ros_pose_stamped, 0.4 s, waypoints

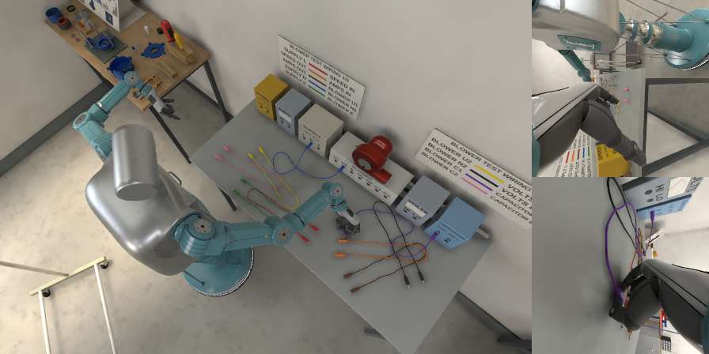R 483 -546 0, -53 -21 -82, 36 -93 0, 1, tips 18 35 106, 19 59 107, 6 43 69. L 380 424 145, 58 -28 -77, 42 91 0, 72, tips 15 12 123, 15 -105 124, 6 -44 74. Base. Camera 103 -635 1358, 23 35 -91, 69 -72 -11
right_pose: {position: {x: 0.4830, y: -0.5463, z: 0.0004}, orientation: {x: 0.938, y: 0.173, z: -0.294, w: 0.056}}
right_gripper: {position: 0.0013}
right_thumb: {thumb_x: 0.0177, thumb_y: 0.0347, thumb_z: 0.1060}
right_index: {index_x: 0.0194, index_y: 0.0587, index_z: 0.1073}
right_middle: {middle_x: 0.0064, middle_y: 0.0434, middle_z: 0.0693}
left_pose: {position: {x: 0.3799, y: 0.4238, z: 0.1446}, orientation: {x: 0.204, y: 0.917, z: -0.076, w: 0.334}}
left_gripper: {position: 0.0719}
left_thumb: {thumb_x: 0.0152, thumb_y: 0.0122, thumb_z: 0.1230}
left_index: {index_x: 0.0155, index_y: -0.1054, index_z: 0.1238}
left_middle: {middle_x: 0.0061, middle_y: -0.0440, middle_z: 0.0741}
base: {forward: 0.0000, left: 0.0000, turn_left: 0.000}

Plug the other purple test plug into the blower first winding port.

right_pose: {position: {x: 0.4887, y: -0.5434, z: -0.0013}, orientation: {x: 0.938, y: 0.174, z: -0.295, w: 0.055}}
right_gripper: {position: 0.0000}
right_thumb: {thumb_x: 0.0196, thumb_y: 0.0514, thumb_z: 0.0967}
right_index: {index_x: 0.0213, index_y: 0.0429, index_z: 0.0981}
right_middle: {middle_x: 0.0065, middle_y: 0.0433, middle_z: 0.0650}
left_pose: {position: {x: 0.3804, y: 0.4236, z: 0.1445}, orientation: {x: 0.204, y: 0.917, z: -0.076, w: 0.334}}
left_gripper: {position: 0.0718}
left_thumb: {thumb_x: 0.0152, thumb_y: 0.0120, thumb_z: 0.1231}
left_index: {index_x: 0.0159, index_y: -0.1057, index_z: 0.1242}
left_middle: {middle_x: 0.0061, middle_y: -0.0439, middle_z: 0.0740}
base: {forward: 0.0001, left: -0.0001, turn_left: 0.000}
